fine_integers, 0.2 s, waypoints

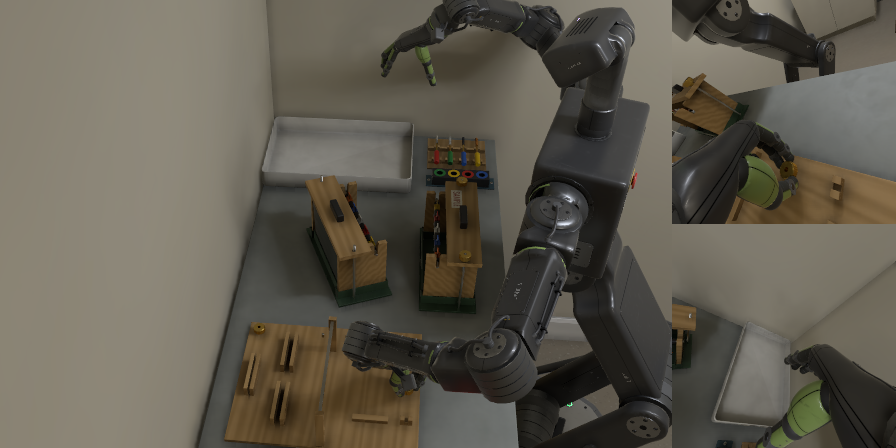R 470 -246 330, 0 0 -100, 100 1 0, 96, tips 15 -12 123, 21 106 124, 4 106 125, -13 107 122, -28 104 102. L 229 386 41, 0 0 -100, 48 88 1, 17, tips 16 -30 124, 24 -62 125, 6 -62 125, -10 -40 61, -21 -40 55. Base. Camera -61 1376 1390, 30 -68 -67, -92 -40 -1
47002,-24624,32953,-22112,-22299,59,9600,1494,-1203,12307,2111,10564,12424,395,10633,12532,-1255,10668,12163,-2815,10436,10223,22889,38564,4123,7701,30419,76,1709,1551,-2970,12367,2372,-6186,12516,596,-6172,12498,-1006,-4012,6136,-2115,-4023,5543,0,0,0

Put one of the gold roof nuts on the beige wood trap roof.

46983,-24642,32967,-22113,-22294,39,9600,1492,-1200,12307,2112,10562,12425,393,10631,12533,-1256,10666,12164,-2816,10434,10224,24554,36692,7112,5563,30894,65,260,1678,-4469,11936,2206,-5279,12239,584,-5385,12194,-1006,-4112,5836,-2115,-4023,5343,-7,-12,2
